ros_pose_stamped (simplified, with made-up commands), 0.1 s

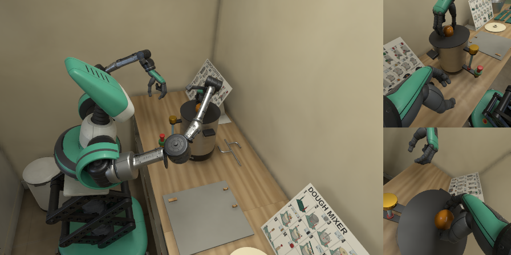R 571 62 293, 0 -1 -100, 11 99 -1, 54, tips 14 12 124, 24 81 125, 6 81 125, -10 41 63, -22 40 57. L 377 252 268, -30 -31 -90, -90 41 15, 37, tips 15 -20 124, 24 -73 125, 6 -73 125, -10 -40 66, -22 -39 60. Base. Camera 166 -917 1034, 27 72 -64, 95 -30 6
right_pose: {position: {x: 0.5708, y: 0.0619, z: 0.2931}, orientation: {x: -0.054, y: -0.999, z: 0.003, w: 0.002}}
right_gripper: {position: 0.0542}
right_thumb: {thumb_x: 0.0144, thumb_y: 0.0119, thumb_z: 0.1241}
right_index: {index_x: 0.0241, index_y: 0.0810, index_z: 0.1252}
right_middle: {middle_x: 0.0064, middle_y: 0.0812, middle_z: 0.1252}
right_ring: {ring_x: -0.0101, ring_y: 0.0407, ring_z: 0.0631}
right_little: {little_x: -0.0220, little_y: 0.0397, little_z: 0.0574}
left_pose: {position: {x: 0.3771, y: 0.2519, z: 0.2684}, orientation: {x: 0.540, y: -0.813, z: 0.049, w: 0.214}}
left_gripper: {position: 0.0372}
left_thumb: {thumb_x: 0.0149, thumb_y: -0.0205, thumb_z: 0.1240}
left_index: {index_x: 0.0236, index_y: -0.0727, index_z: 0.1254}
left_middle: {middle_x: 0.0063, middle_y: -0.0727, middle_z: 0.1253}
left_ring: {ring_x: -0.0102, ring_y: -0.0398, ring_z: 0.0658}
left_little: {little_x: -0.0216, little_y: -0.0386, little_z: 0.0599}
base: {forward: 0.0000, left: 0.0000, turn_left: 0.000}

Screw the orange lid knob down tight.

right_pose: {position: {x: 0.5705, y: 0.0615, z: 0.2929}, orientation: {x: -0.046, y: -0.999, z: 0.006, w: 0.002}}
right_gripper: {position: 0.0540}
right_thumb: {thumb_x: 0.0152, thumb_y: 0.0119, thumb_z: 0.1241}
right_index: {index_x: 0.0240, index_y: 0.0803, index_z: 0.1252}
right_middle: {middle_x: 0.0064, middle_y: 0.0814, middle_z: 0.1252}
right_ring: {ring_x: -0.0101, ring_y: 0.0408, ring_z: 0.0651}
right_little: {little_x: -0.0211, little_y: 0.0397, little_z: 0.0587}
left_pose: {position: {x: 0.3766, y: 0.2515, z: 0.2687}, orientation: {x: 0.539, y: -0.813, z: 0.049, w: 0.214}}
left_gripper: {position: 0.0374}
left_thumb: {thumb_x: 0.0147, thumb_y: -0.0206, thumb_z: 0.1241}
left_middle: {middle_x: 0.0063, middle_y: -0.0728, middle_z: 0.1253}
left_ring: {ring_x: -0.0103, ring_y: -0.0405, ring_z: 0.0648}
left_little: {little_x: -0.0213, little_y: -0.0386, little_z: 0.0600}
base: {forward: 0.0000, left: -0.0001, turn_left: 0.000}
